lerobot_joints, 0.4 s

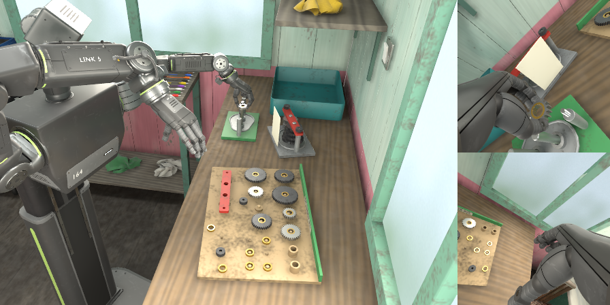R joints 152 17 -113 109 109 -69 83, 424 8 416, 0 0 -100, 100 0 0, 81, tips 13 -10 103, 18 89 104, 3 90 105, -11 90 102, -24 88 86. L joints 103 123 -102 87 95 -54 -20, 249 695 148, 0 -1 -100, -94 -33 0, 24, tips 13 -22 104, 19 -59 105, 5 -57 104, -8 -36 47, -18 -35 43. Torso joints 752. Base. Camera 836 -567 883, -38 73 -57, 89 46 0
{"right_j1.pos": 152.3, "right_j2.pos": 17.5, "right_j3.pos": -113.3, "right_j4.pos": 109.0, "right_j5.pos": 109.3, "right_j6.pos": -69.0, "right_j7.pos": 82.9, "right_grip.pos": 100, "right_thumb_x.pos": 12.5, "right_thumb_y.pos": -10.4, "right_thumb_z.pos": 103.3, "right_index_x.pos": 17.8, "right_index_y.pos": 89.0, "right_index_z.pos": 104.3, "right_middle_x.pos": 3.3, "right_middle_y.pos": 89.6, "right_middle_z.pos": 105.3, "right_ring_x.pos": -10.6, "right_ring_y.pos": 89.9, "right_ring_z.pos": 102.2, "right_little_x.pos": -23.7, "right_little_y.pos": 87.8, "right_little_z.pos": 85.8, "left_j1.pos": 103.1, "left_j2.pos": 123.4, "left_j3.pos": -101.6, "left_j4.pos": 87.4, "left_j5.pos": 95.2, "left_j6.pos": -53.7, "left_j7.pos": -20.0, "left_grip.pos": 30, "left_thumb_x.pos": 13.5, "left_thumb_y.pos": -21.5, "left_thumb_z.pos": 104.1, "left_index_x.pos": 18.9, "left_index_y.pos": -59.3, "left_index_z.pos": 105.4, "left_middle_x.pos": 4.5, "left_middle_y.pos": -57.1, "left_middle_z.pos": 104.5, "left_ring_x.pos": -8.1, "left_ring_y.pos": -35.9, "left_ring_z.pos": 47.0, "left_little_x.pos": -18.3, "left_little_y.pos": -35.2, "left_little_z.pos": 43.0, "t1.pos": 752.3, "forward.pos": 0.0, "left.pos": 0.0, "turn_left.pos": 0.0}

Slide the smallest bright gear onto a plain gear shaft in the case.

{"right_j1.pos": 152.3, "right_j2.pos": 17.5, "right_j3.pos": -113.3, "right_j4.pos": 109.0, "right_j5.pos": 109.3, "right_j6.pos": -69.0, "right_j7.pos": 82.9, "right_grip.pos": 100, "right_thumb_x.pos": 12.5, "right_thumb_y.pos": -10.3, "right_thumb_z.pos": 103.3, "right_index_x.pos": 17.8, "right_index_y.pos": 89.0, "right_index_z.pos": 104.3, "right_middle_x.pos": 3.3, "right_middle_y.pos": 89.6, "right_middle_z.pos": 105.3, "right_ring_x.pos": -10.6, "right_ring_y.pos": 89.9, "right_ring_z.pos": 102.2, "right_little_x.pos": -23.7, "right_little_y.pos": 87.8, "right_little_z.pos": 85.8, "left_j1.pos": 105.2, "left_j2.pos": 122.1, "left_j3.pos": -103.3, "left_j4.pos": 78.4, "left_j5.pos": 99.3, "left_j6.pos": -54.5, "left_j7.pos": -29.0, "left_grip.pos": 11, "left_thumb_x.pos": 14.5, "left_thumb_y.pos": -46.5, "left_thumb_z.pos": 95.1, "left_index_x.pos": 17.4, "left_index_y.pos": -43.9, "left_index_z.pos": 101.2, "left_middle_x.pos": 4.6, "left_middle_y.pos": -46.2, "left_middle_z.pos": 100.5, "left_ring_x.pos": -8.2, "left_ring_y.pos": -36.0, "left_ring_z.pos": 46.8, "left_little_x.pos": -17.9, "left_little_y.pos": -34.5, "left_little_z.pos": 43.6, "t1.pos": 752.2, "forward.pos": 0.1, "left.pos": 0.0, "turn_left.pos": 0.0}
